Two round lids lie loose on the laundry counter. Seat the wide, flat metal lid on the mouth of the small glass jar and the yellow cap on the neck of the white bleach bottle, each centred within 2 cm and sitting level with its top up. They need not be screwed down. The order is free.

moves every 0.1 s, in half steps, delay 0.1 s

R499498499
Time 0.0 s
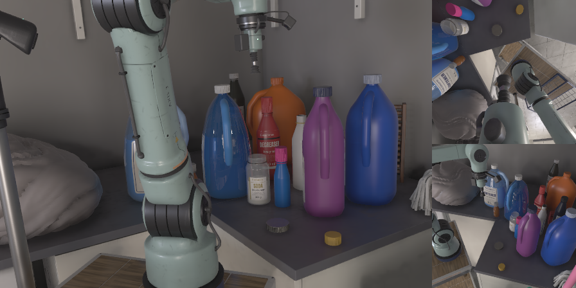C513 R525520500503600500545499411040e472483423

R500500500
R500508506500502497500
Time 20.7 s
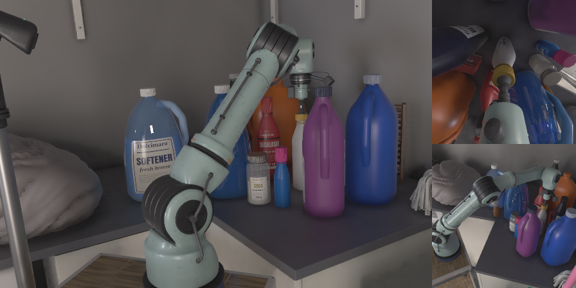C513 R568562587500600499466499406040e536508498

R494470495506500497500
R491462492512500492500
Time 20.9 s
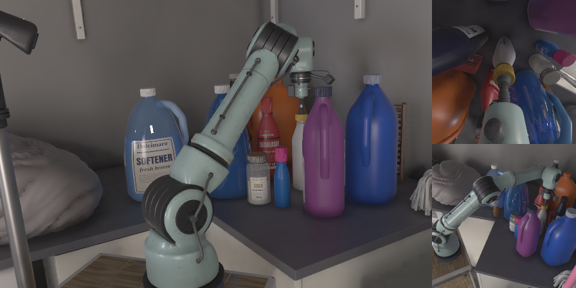C513 R568561587500600499466499406040e535508498

R485456481518500486500
R479452470523500483500
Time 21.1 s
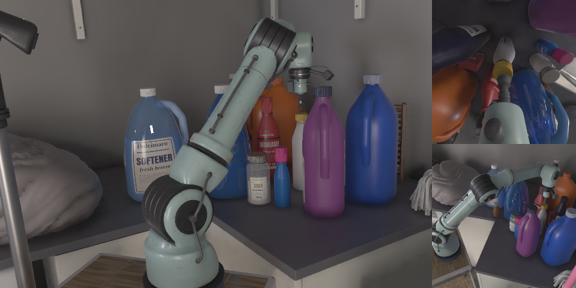C513 R568557586503600504466504406040e533505495

R477456466523500483500e456444430
R477466469519500488500
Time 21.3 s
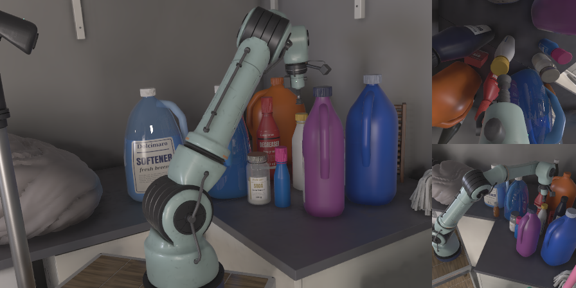C513 R566552583509599512467515407040e528498488

R482478475514500491500
R486486482510500492500
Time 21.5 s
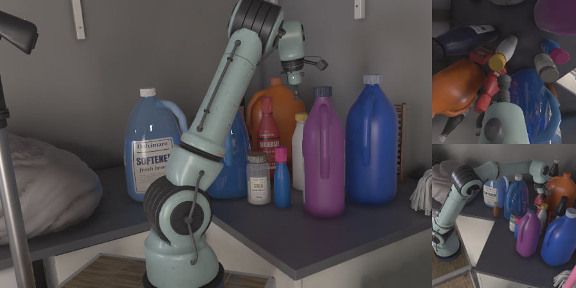C513 R564548580514597520468523408040e524493481

R492492490
hold
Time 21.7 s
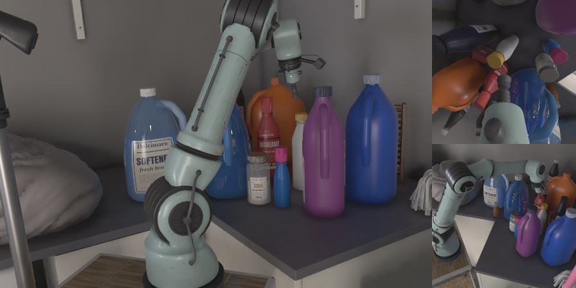C513 R562547578517596524469528409040e520490478

hold
hold
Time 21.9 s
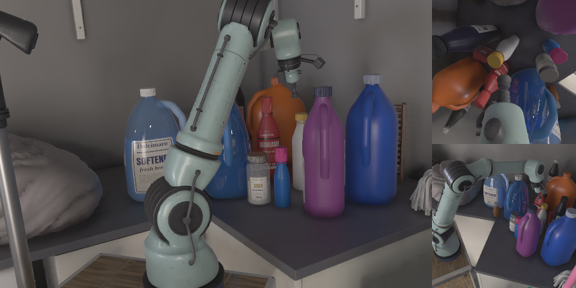C513 R562547578517596524469528409040e520490478

hold
hold
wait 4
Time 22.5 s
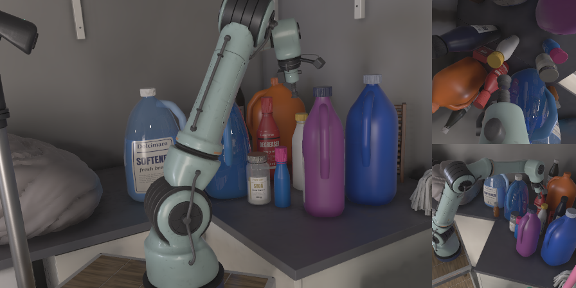C513 R562547578517596524469528409040e520490478

hold
hold
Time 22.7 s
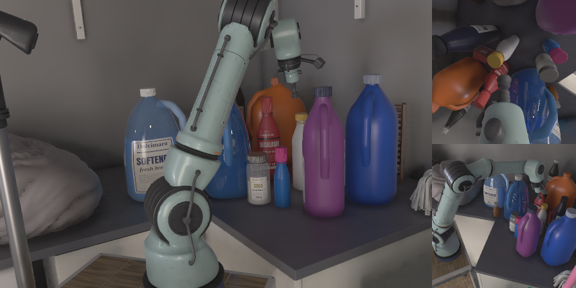C513 R562547578517596524469528409040e520490478

hold
hold
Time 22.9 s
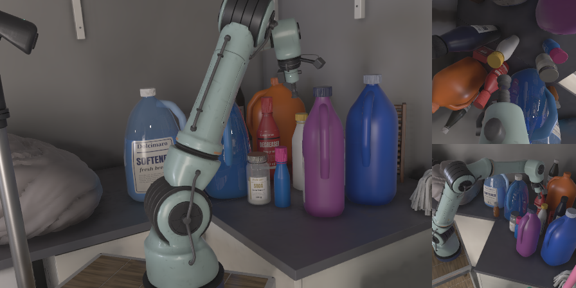C513 R562547578517596524469528409040e520490478

hold
hold
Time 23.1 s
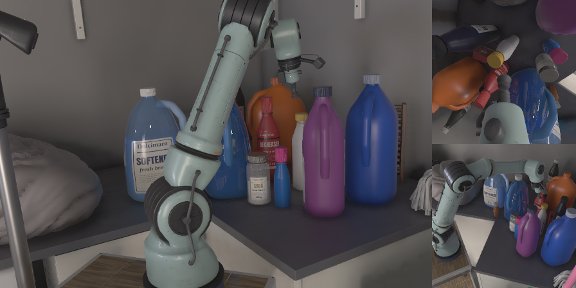C513 R562547578517596524469528409040e520490478

done
